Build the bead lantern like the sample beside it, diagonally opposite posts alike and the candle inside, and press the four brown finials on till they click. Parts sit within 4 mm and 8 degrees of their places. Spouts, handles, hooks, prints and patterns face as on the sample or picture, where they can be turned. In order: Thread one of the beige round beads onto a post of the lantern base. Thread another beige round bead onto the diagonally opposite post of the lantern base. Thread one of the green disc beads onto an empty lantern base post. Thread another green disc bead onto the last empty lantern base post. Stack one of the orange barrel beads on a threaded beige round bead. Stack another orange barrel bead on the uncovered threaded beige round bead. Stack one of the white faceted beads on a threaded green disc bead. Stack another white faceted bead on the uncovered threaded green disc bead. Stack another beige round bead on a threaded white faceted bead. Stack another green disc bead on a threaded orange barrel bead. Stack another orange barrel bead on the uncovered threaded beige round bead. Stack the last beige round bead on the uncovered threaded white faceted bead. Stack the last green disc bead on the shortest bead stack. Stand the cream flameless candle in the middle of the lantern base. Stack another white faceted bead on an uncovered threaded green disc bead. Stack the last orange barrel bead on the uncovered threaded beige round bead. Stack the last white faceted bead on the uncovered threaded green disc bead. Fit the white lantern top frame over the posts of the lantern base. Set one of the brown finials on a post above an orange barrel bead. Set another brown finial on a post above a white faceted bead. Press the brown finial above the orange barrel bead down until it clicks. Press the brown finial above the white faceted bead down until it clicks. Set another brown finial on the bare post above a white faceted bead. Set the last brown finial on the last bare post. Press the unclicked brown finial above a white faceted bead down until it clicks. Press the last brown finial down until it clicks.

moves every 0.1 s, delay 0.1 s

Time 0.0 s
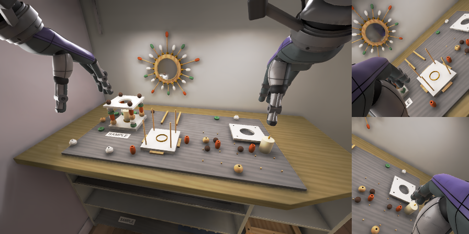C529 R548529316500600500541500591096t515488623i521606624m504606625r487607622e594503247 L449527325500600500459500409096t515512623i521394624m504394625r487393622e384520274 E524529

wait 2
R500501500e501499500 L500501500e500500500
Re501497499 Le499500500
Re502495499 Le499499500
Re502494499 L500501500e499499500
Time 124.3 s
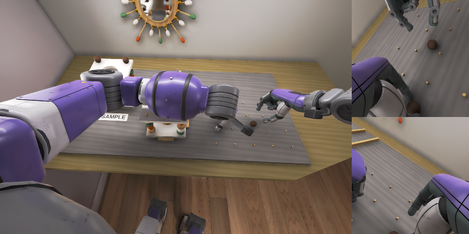C559 R576604314483598498483500599021t515522624i515572625m507544574r490540566e619530229 L541614310492599490436487424012t515471624i515432626m507456574r490460566e454566311 E520559

R501505498 Lt500497500i501506500
R500500500500500500500 Lt500497500i501507499
L499502499t500497500i501508499
L499500499t500501500i500504499
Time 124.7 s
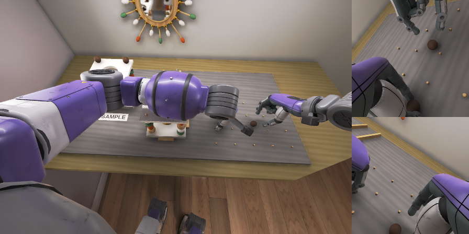C559 R576605314483599497483500599021t515522624i515572625m507544574r490540566e619530228 L541614310492599490436487424009t515469624i515435626m507456574r490460566e454566311 E520559

L499495499500501501500t500496499i501507498m500500499r500500499
L499482500500502501500t500491497i501509497m500500497r500500497
L499469500500504500500t501490497i501508498e500483510
L497460500500510500500t501490497m500500497r500500497
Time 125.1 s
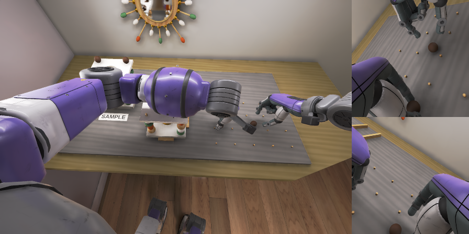C559 R576605314483599497483500599021t515522624i515572625m507544574r490540566e619530228 L540607310491599490434486426008t515469624i515437625m507456572r490460564e454562313 E520559

L492454500500516500500t501491498m500500497r500500497
L485457500500519500500m500500497
L477461500500520500500m500500497r500500497
L469468500499519500500
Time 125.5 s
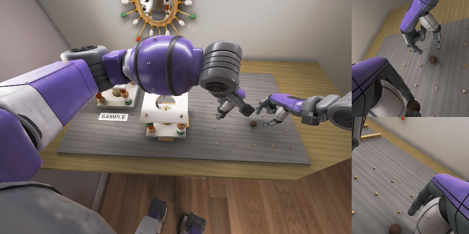C559 R576605314483599497483500599021t515522624i515572625m507544574r490540566e619530228 L534589310489599493417487445008t515469624i515436626m507456568r490460561e447552318 E520559

L464473501499519500500m500500497r500499497
L460480501499520501500
L458486500500520501500e453483492
L456490500500519500500m500500497r500499498
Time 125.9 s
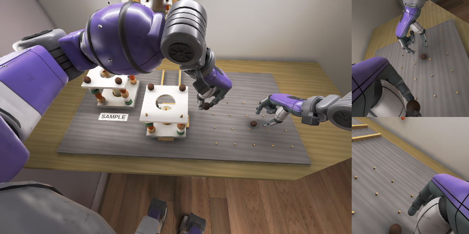C559 R576605314483599497483500599021t515522624i515572625m507544574r490540566e619530228 L518579310487599497405486472008t515469624i515436626m507456565r490459558e428545316 E520559

L454493501499519500500
R500500500 L455497500499519501500
L455498501499519501500m500499499r500499499
L453499501500519500500
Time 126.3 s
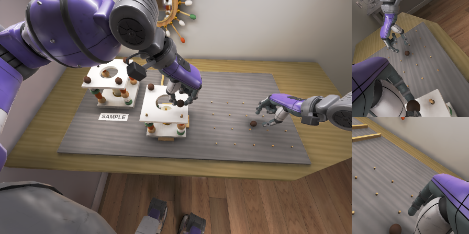C559 R576605314483599497483500599021t515522624i515572625m507544574r490540566e619530228 L498577310486599500401486499008t515469624i515436626m507456563r490458556e409540308 E520559

L451500501500518500500
L458500500500512500500
L469500500499505501500
L484500501
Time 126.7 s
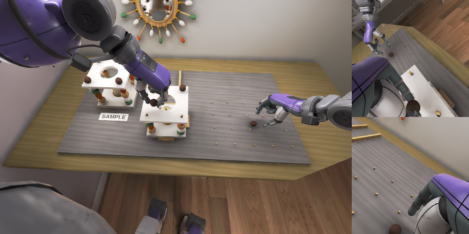C559 R577605314483599497483500599021t515522624i515572625m507544574r490540566e619530228 L481577311487599503402487517008t515469624i515436626m507455562r490457556e394534296 E520559

L495500501
hold
hold
L498502493
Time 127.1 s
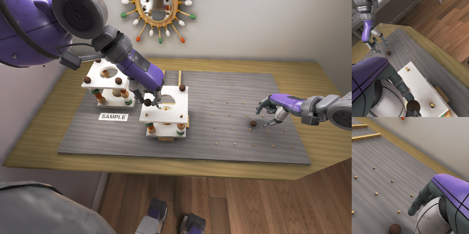C559 R576605314483599497483500599021t515522624i515572625m507544574r490540566e619530228 L479577311486599502402486517008t515469624i515436626m507455562r490457556e393534295 E520559

L496503486
L496503485
L497504489500501500500
L498504494
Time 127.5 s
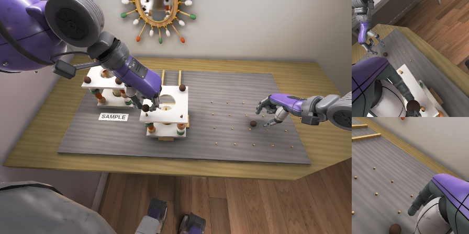C559 R576605314483599497483500599021t515522624i515572625m507544574r490540566e619530228 L478578306486599502403486517008t515469624i515436626m507455562r490457556e391533292 E520559

L499504498
L500505501
L500506501t500494498i501506498
L500506500t500498500i500502500
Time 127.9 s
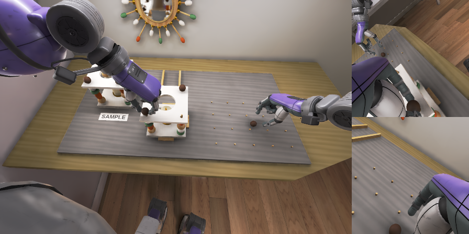C559 R576605314483599497483500599021t515522624i515572625m507544574r490540566e619530228 L478580305486599502403486518008t515469624i515436626m507455562r490457556e390533292 E520559

R500501500 L500506500t500501500i500499500
R498508500 L500504500t500501500i500499500
R496516500 Lt500502500i500498500
R494519499 L501497500t500503500i500498500
